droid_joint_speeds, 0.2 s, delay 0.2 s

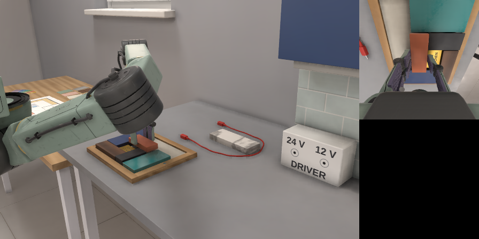R joints 69 110 -72 126 -63 92 -29, 581 -5 55, -1 0 -100, -100 1 1, 39. Torso joints 569. Base. Camera 81 -798 442, 59 73 -34, 76 -64 -4

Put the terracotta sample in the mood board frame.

[0.00, -0.02, -0.04, 0.04, -0.04, -0.03, 0.02, 0.77, 0.000, 0.000, 0.000, 0.00]
